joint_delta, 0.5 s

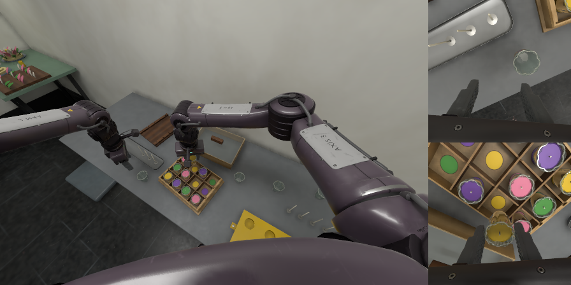R joints 83 4 -102 71 -72 -10 158, 524 30 967, 14 0 -99, 2 100 1, 40. L joints 98 42 -126 79 -61 12 -124, 545 312 969, 0 0 -100, -95 -31 0, 58. Torso joints 863. Base. Head -9 52. Camera 132 -9 1567, 61 -10 -79, -15 -99 0

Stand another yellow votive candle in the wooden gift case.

R470480459458546497483495 B500500500 E500500
